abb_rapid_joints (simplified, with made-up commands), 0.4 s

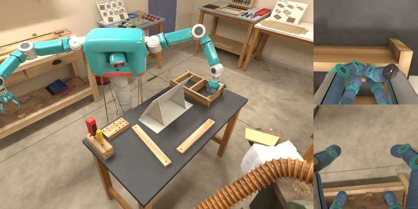R joints 42 87 -56 63 -82 76 -98, 394 -681 154, -2 -1 -100, -12 -99 1, 92, tips 0 -53 124, 53 0 123, 0 52 123, -53 0 123. L joints 60 113 -118 87 -56 39 -35, 172 727 102, -1 4 -100, 100 1 -1, 1, tips 0 4 120, 6 0 121, 0 -11 123, -6 0 122. Torso joints 495. Base. Camera 1399 273 1033, -76 1 -65, 1 100 1
T_ROB_R: MoveAbsJ [41.7,86.8,-56.2,63.0,-81.5,76.1,-97.9], v10, fine, tool0;
T_ROB_R: g_MoveTo 91.5;
T_ROB_R: Set_thumb [0.0,-52.7,123.5];
T_ROB_R: Set_index [52.7,0.0,123.1];
T_ROB_R: Set_middle [0.0,52.2,123.4];
T_ROB_R: Set_ring [-52.6,0.0,123.1];
T_ROB_L: MoveAbsJ [60.1,112.8,-118.3,86.6,-55.6,39.0,-34.8], v10, fine, tool0;
T_ROB_L: g_MoveTo 0.8;
T_ROB_L: Set_thumb [0.0,3.7,120.3];
T_ROB_L: Set_index [6.3,0.0,121.0];
T_ROB_L: Set_middle [0.0,-10.5,122.7];
T_ROB_L: Set_ring [-6.5,0.0,121.8];
Set_torso [494.8];
Set_base [0.0,0.0,0.0];

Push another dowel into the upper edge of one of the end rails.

T_ROB_R: MoveAbsJ [41.7,86.7,-56.2,63.0,-81.6,76.2,-97.8], v10, fine, tool0;
T_ROB_R: g_MoveTo 91.6;
T_ROB_R: Set_thumb [0.0,-52.9,123.5];
T_ROB_R: Set_index [53.0,0.0,123.0];
T_ROB_R: Set_middle [0.0,52.3,123.3];
T_ROB_R: Set_ring [-52.9,0.0,123.1];
T_ROB_L: MoveAbsJ [60.1,112.4,-118.2,86.2,-55.4,39.1,-34.8], v10, fine, tool0;
T_ROB_L: g_MoveTo 0.0;
T_ROB_L: Set_thumb [1.0,-19.3,101.3];
T_ROB_L: Set_index [-29.8,-2.0,84.0];
T_ROB_L: Set_middle [1.0,29.4,81.7];
T_ROB_L: Set_ring [28.5,-2.0,86.8];
